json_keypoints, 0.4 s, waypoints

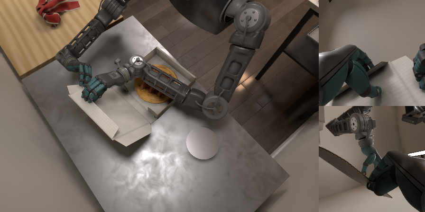R 580 -76 964, 48 88 -4, -62 37 70, 0, tips 15 41 122, 18 54 124, 5 56 124, -14 56 123. L 599 14 1024, 91 6 -40, -40 -3 -92, 50, tips 16 -15 124, 21 -79 125, 4 -80 125, -12 -78 121. Base. Camera 649 450 1782, -26 -29 -92, -74 67 0
{"right": {"points": [522.1, -181.5, 968.6, 586.0, -80.0, 956.8, 573.6, -72.6, 970.7], "thumb": [15.5, 40.8, 122.4], "index": [18.2, 54.2, 124.1], "middle": [4.6, 55.6, 124.1], "ring": [-13.7, 56.1, 123.4]}, "left": {"points": [489.6, 7.5, 1072.6, 585.5, 13.3, 992.6, 613.3, 15.1, 1056.3], "thumb": [15.6, -14.8, 124.1], "index": [20.9, -78.9, 125.3], "middle": [3.9, -79.8, 125.4], "ring": [-12.1, -78.0, 121.5]}, "base": [0.0, 0.0, 0.000]}

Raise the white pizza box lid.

{"right": {"points": [522.2, -181.4, 969.7, 586.2, -80.1, 957.7, 573.9, -72.6, 971.6], "thumb": [16.5, 64.9, 110.4], "index": [20.2, 37.2, 116.1], "middle": [3.6, 53.6, 123.1], "ring": [-12.7, 56.1, 123.4]}, "left": {"points": [492.2, 7.4, 1076.0, 586.4, 13.3, 993.8, 616.0, 15.2, 1058.9], "thumb": [15.2, -11.5, 124.1], "index": [20.9, -76.5, 125.2], "middle": [4.5, -80.6, 124.9], "ring": [-12.2, -81.8, 121.5]}, "base": [-0.1, 0.0, 0.000]}
